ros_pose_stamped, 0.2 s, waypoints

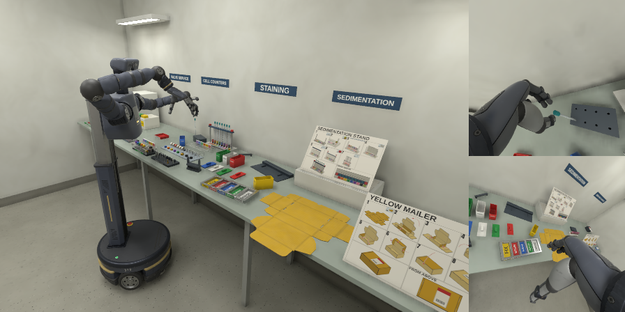R 425 -331 496, 0 0 -100, 100 0 0, 96, tips 15 -12 123, 21 106 124, 4 106 125, -13 107 122, -28 104 102. L 484 705 256, 0 0 -100, -53 -85 0, 22, tips 15 -28 124, 23 -65 126, 7 -65 126, -10 -40 66, -21 -39 60. Base. Camera 511 -1730 777, 14 92 -36, 99 -14 2
right_pose: {position: {x: 0.4249, y: -0.3314, z: 0.4962}, orientation: {x: 0.706, y: 0.709, z: -0.001, w: 0.001}}
right_gripper: {position: 0.0960}
right_thumb: {thumb_x: 0.0149, thumb_y: -0.0121, thumb_z: 0.1231}
right_index: {index_x: 0.0211, index_y: 0.1057, index_z: 0.1242}
right_middle: {middle_x: 0.0040, middle_y: 0.1063, middle_z: 0.1253}
right_ring: {ring_x: -0.0125, ring_y: 0.1067, ring_z: 0.1216}
right_little: {little_x: -0.0281, little_y: 0.1044, little_z: 0.1022}
left_pose: {position: {x: 0.4838, y: 0.7045, z: 0.2561}, orientation: {x: 0.961, y: -0.278, z: 0.000, w: 0.000}}
left_gripper: {position: 0.0221}
left_thumb: {thumb_x: 0.0147, thumb_y: -0.0280, thumb_z: 0.1242}
left_index: {index_x: 0.0235, index_y: -0.0649, index_z: 0.1256}
left_middle: {middle_x: 0.0066, middle_y: -0.0652, middle_z: 0.1257}
left_ring: {ring_x: -0.0097, ring_y: -0.0405, ring_z: 0.0661}
left_little: {little_x: -0.0213, little_y: -0.0390, little_z: 0.0596}
base: {forward: 0.0000, left: 0.0000, turn_left: 0.000}

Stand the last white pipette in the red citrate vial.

right_thumb: {thumb_x: 0.0149, thumb_y: -0.0120, thumb_z: 0.1231}
left_pose: {position: {x: 0.4838, y: 0.7041, z: 0.2484}, orientation: {x: 0.961, y: -0.278, z: 0.000, w: 0.000}}
left_gripper: {position: 0.0222}
left_thumb: {thumb_x: 0.0148, thumb_y: -0.0276, thumb_z: 0.1247}
left_index: {index_x: 0.0235, index_y: -0.0642, index_z: 0.1256}
left_ring: {ring_x: -0.0098, ring_y: -0.0405, ring_z: 0.0663}
left_little: {little_x: -0.0211, little_y: -0.0390, little_z: 0.0595}
